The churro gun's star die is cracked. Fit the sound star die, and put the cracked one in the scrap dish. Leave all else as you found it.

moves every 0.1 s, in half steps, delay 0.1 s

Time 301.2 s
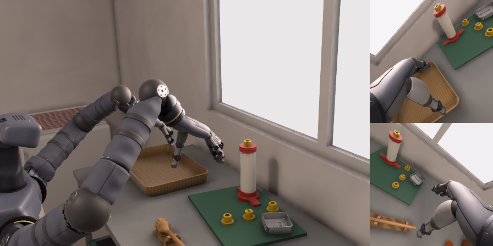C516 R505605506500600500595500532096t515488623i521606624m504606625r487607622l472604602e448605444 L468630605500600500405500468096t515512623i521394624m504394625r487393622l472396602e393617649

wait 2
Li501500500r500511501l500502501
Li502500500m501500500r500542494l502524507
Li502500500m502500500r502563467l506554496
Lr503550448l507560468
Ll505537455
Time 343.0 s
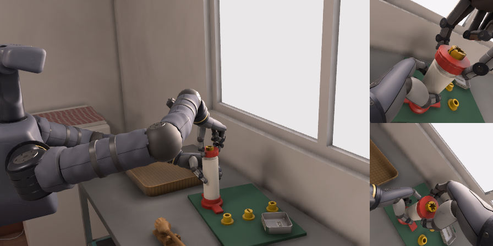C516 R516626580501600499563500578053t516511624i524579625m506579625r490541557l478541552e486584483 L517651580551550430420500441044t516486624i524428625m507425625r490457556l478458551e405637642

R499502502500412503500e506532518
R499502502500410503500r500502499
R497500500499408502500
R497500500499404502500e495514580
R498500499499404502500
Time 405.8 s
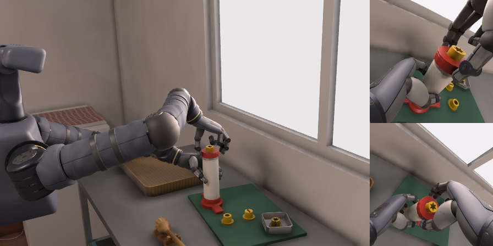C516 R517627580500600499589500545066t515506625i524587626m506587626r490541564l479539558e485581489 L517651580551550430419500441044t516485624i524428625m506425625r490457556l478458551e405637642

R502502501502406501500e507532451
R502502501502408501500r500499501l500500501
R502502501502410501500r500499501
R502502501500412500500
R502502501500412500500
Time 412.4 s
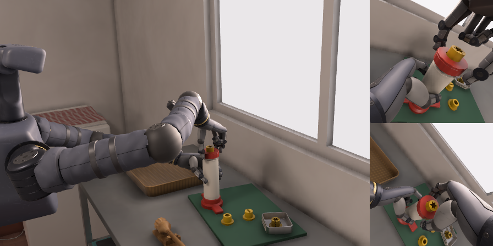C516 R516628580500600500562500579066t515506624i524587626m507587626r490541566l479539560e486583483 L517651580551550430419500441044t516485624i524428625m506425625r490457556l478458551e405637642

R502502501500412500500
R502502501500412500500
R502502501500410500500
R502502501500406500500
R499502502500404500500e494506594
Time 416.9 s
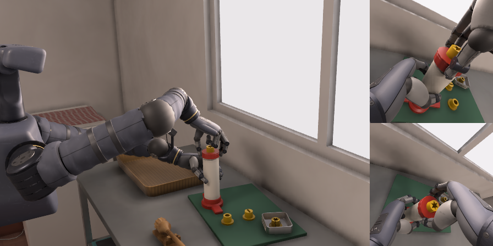C516 R516628580500600500600500496051t512513624i526578625m508580625r490542556l478542551e481573500 L517651580551550430419500441044t516485624i525428625m509425625r490457556l478458551e405637642

R501500498500532500500t509548484m498476493r500501500
R501500498500532500500e490494531
R503500497499532502500
R501500496499528502500t513548483i495477494m498475492
R501500496498520499500 Lt505455484m497524491
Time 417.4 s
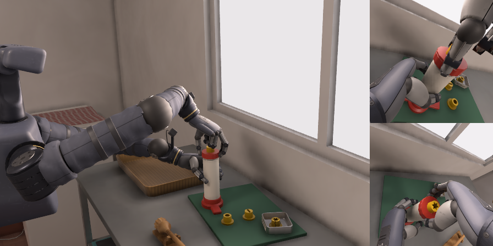C516 R517628581500600501596500473051t509513624i526577625m508580625r490543556l478542551e479572507 L517651579550550429419500442042t515484624i525428625m509425626r490457556l478458551e405637642

R500500500500494500500t516548483 L500500500500500500500
hold
hold
hold
hold
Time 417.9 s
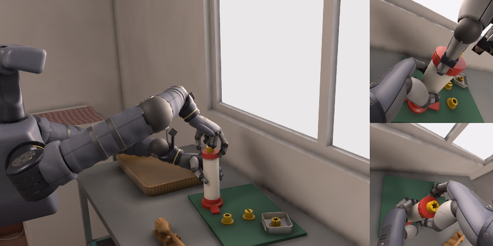C516 R517628581500600501597500474052t513512624i524578625m507579625r490543556l478542551e479573507 L517651579549550429418500443041t514483624i525429625m508424626r490457556l478458551e406637642

R500500500500502500500t508533492i497484497m499484496 Lt508457484m498525490
R501500498500500500500t502508500i499496500m500496500
R501500498500498500500t500499500i500501500m500501500
R500500500500498500500t500498500i500503500m500502500
R500498500500498500500t501498500i500504500m500504500
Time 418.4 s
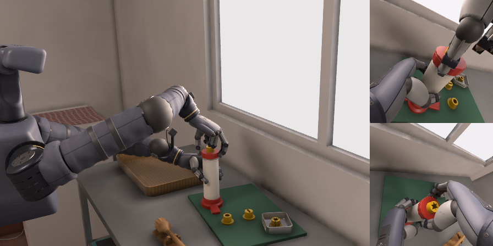C516 R517628581500600501597500476057t512509624i525580625m507581626r490543556l478542551e480573506 L517651579550550429418500442041t516483624i525429625m508425625r490457556l478458551e405637642

R500492500500496500500t501496500i500505500m500505500r500499501l500500501
R500478500500490500500t502489499i500512500m500512500r500498503l500498504
R497462500500482500500t502487499i499516500m500516499r500497504l500499503
R493452496500474500500t501491500i499511500m499511500r500499506l500499504
R491448492500470500500t501497501i499504500m499504500r500499504l501500503 L502496501
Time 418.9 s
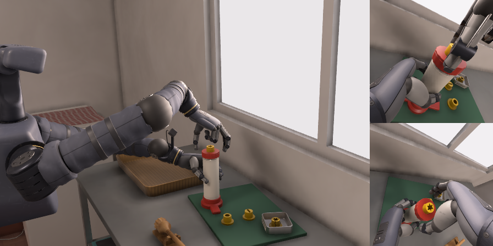C516 R516621580500600501599500489087t514496624i524597626m507597625r490540560l478541554e479570502 L518652579550550429419500442041t516483624i525429625m508425625r490457556l478458551e405637642

R485454487500468500500l500500503e498476456 L513486503
R477466481500466500500m500499500r500500502l500500502e499480449 L528476508
R473474477500466500500t500501500r500500502l500500502 L548478515
R469478474500466500500r500500502 L564490520
R468478473500466500500r500500502 L571496524
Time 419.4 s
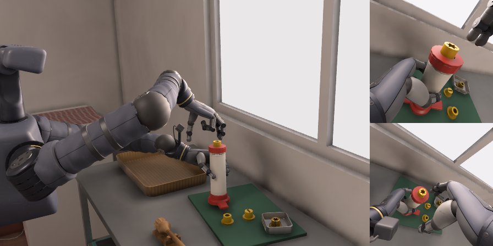C516 R511612576500600500598500518086t515496625i524597626m506597626r490540564l478540558e479566491 L526648582550550429419500442041t518483624i524429625m508426625r490457556l478458551e410633640

R468480473499466502500l501499501 L573498525e547460466
R467478474500466500500 L573496525e549454460
R467478474500466500500 L570496525
R468478473500466500500 L561502521
R469480474499468502500 L550508516
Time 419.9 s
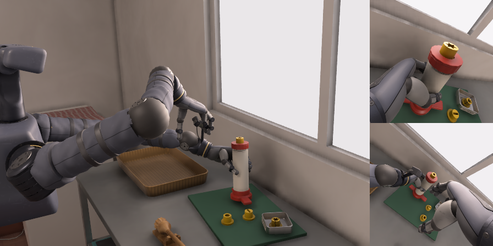C516 R501606568500600500586500552086t515497625i524597626m506597626r490540566l479539559e479567474 L547649589550550429418499442041t518483624i524429625m508426625r490457556l478458551e424622627

R476484479499474502500 L528512510
R482488487500482500500 L509514505
R490494494500490500500 L499510504
Lt503456484i497520494
hold
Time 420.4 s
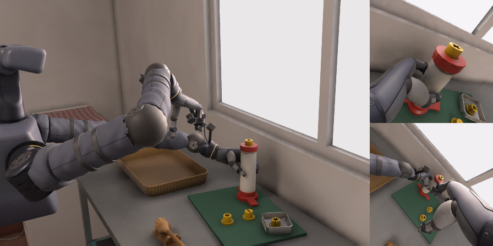C516 R497603565500600500577500564086t515497625i523597626m506597626r490540566l479539559e478568469 L550651590550550429419500442041t518483624i524429625m508426625r490457556l478458551e427622622

hold
L500502500t502466490i498515496m498518494
R499500502 Lt500488498i499505499m499506498
L500500500t500501500i500499500m500499500
Lt500502500i500498500m501498500
Lt501502500i500497500m501497500
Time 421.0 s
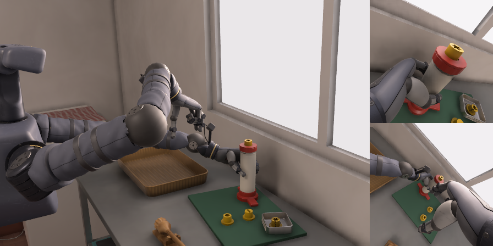C516 R497603565500600500577500564086t515497625i523597626m506597626r490540566l479539559e478568469 L550651590550550429419500442045t517487624i524428625m508424625r490457556l478458551e427622622

L500498503t501502500i500496500m500496500
L491490513t500509500i500488500m499489500r500501504l501502502
L482484524t498518499i500480500m499482500l500501503
L476478532t498518500i499481500m499481500r500502507l500502506
L473476535t498510500i499487500m499489500r500501504l500501504e476484547
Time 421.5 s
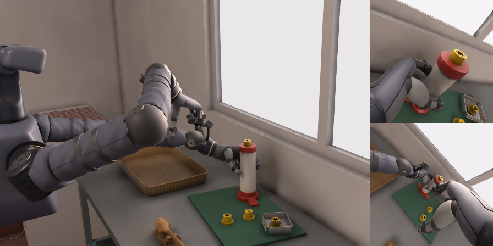C516 R497603565500600500577500564086t515497625i523597626m506597626r490540566l479539559e479568469 L547649595550550430419500442083t516504624i524407626m507405625r490459560l478460554e424621628

Re497494497 L468470541i500494500
L464466548t500499500r500500502l501500502
L459460554
L459462554r500500502
L466466547r500500502l500500502
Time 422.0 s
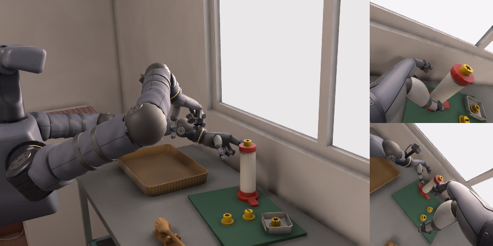C516 R497603565500600500577500564086t515497625i523597626m506597626r490540566l479539559e478567469 L539640607551550430419500441090t515506624i524401625m506401625r490459564l479461558e416618640

L473474535
L486484517
L496496505
hold
hold
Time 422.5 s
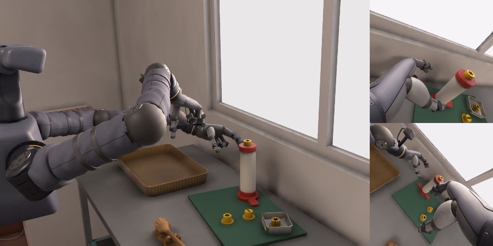C516 R497603565500600500577500564086t515497625i523597626m506597626r490540566l479539559e478567469 L534636613550550429419500442090t515506624i524401625m506401625r490459566l479461560e410616646

hold
hold
hold
hold
hold
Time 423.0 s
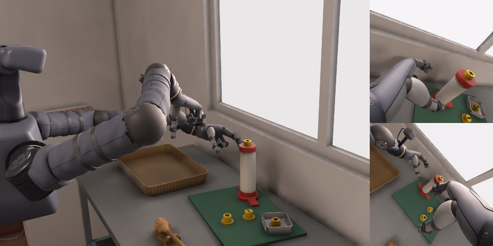C516 R497603565500600500577500564086t515497625i523597626m506597626r490540566l479539559e478567469 L534636613550550429419500442090t515506624i524401625m506401625r490459566l479461560e411616646

hold
hold
hold
hold
hold
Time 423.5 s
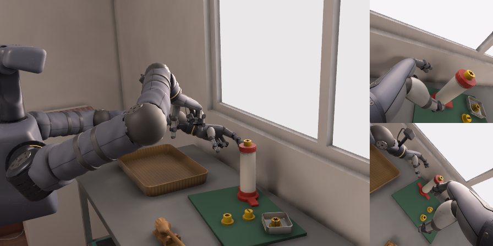C516 R497603565500600500577500564086t515497625i523597626m506597626r490540566l479539559e478567469 L534636613550550429419500442090t515506624i524401625m506401625r490459566l479461560e411616646

done
